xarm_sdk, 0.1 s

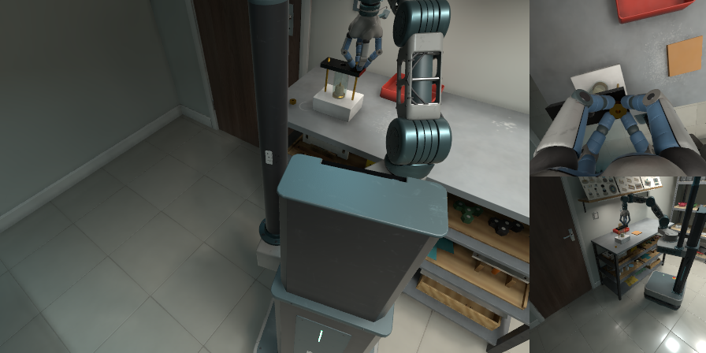R 586 83 1068, 0 0 -100, -97 -25 0, 21, tips 0 -20 156, 21 0 156, 0 20 156, -20 0 156. Base. Camera -452 12 1564, 63 28 -73, 36 -93 -5
arm.set_servo_cartesian([586.2, 83.4, 1068.2, -179.9, -0.1, -75.2])
arm.set_gripper_position(114)
arm.move_thumb(0.0, -20.1, 156.0)
arm.move_index(20.8, 0.0, 156.3)
arm.move_middle(0.0, 20.4, 156.3)
arm.move_ring(-19.8, 0.0, 155.8)
base.move(0.0, 0.0, 0.0)

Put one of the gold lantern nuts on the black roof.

arm.set_servo_cartesian([585.8, 83.6, 1067.7, -179.9, -0.1, -102.1])
arm.set_gripper_position(33)
arm.move_thumb(0.0, -11.1, 151.5)
arm.move_index(6.0, 0.0, 148.7)
arm.move_middle(0.5, 4.7, 147.9)
arm.move_ring(-7.6, 0.0, 149.8)
